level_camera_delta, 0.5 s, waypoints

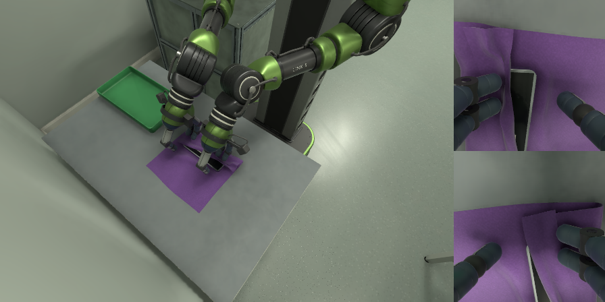R -126 590 369, -5 100 -6, 67 8 74, 48, tips 0 -33 145, 12 32 147, -12 32 146. L -33 587 297, -10 99 -13, -61 -16 -78, 48, tips 0 33 146, 12 -32 147, -12 -32 146. Base. Camera 619, 0 87 49, 100 0 0

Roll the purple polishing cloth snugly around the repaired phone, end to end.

R500499496504499497484t500510500i500490500m500490500 L499502498505500496491t500495500i500505500m500505500 B500500500
